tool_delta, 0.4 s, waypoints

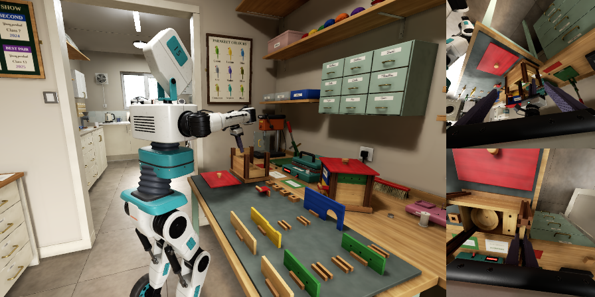R 129 295 1375, 28 96 9, -34 1 94, 8. L -131 146 1418, 66 68 -31, 42 0 91, 128. Base. Camera 1240, 0 20 98, 100 0 0

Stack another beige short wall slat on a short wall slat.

R514500544498500500492 L500499499 B500500499
